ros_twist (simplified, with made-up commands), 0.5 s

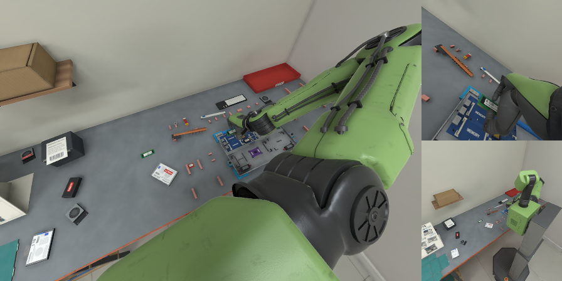R 379 -330 67, 4 0 -100, 99 -11 4, 13, tips 17 26 106, 17 65 108, 6 43 69, -10 41 62. Base. Camera 108 -36 631, 44 -27 -86, -53 -85 0

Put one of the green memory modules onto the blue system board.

twist: {linear: {x: -0.001, y: -0.001, z: -0.084}, angular: {x: 0.00, y: -0.01, z: 0.00}}
gripper: {position: 0.010}
thumb: {thumb_x: 0.000, thumb_y: 0.000, thumb_z: 0.000}
index: {index_x: 0.000, index_y: 0.000, index_z: 0.000}
middle: {middle_x: 0.000, middle_y: 0.000, middle_z: 0.000}
ring: {ring_x: 0.000, ring_y: 0.000, ring_z: 0.000}
cmd_vel: {linear: {x: 0.000, y: 0.000}, angular: {z: 0.000}}
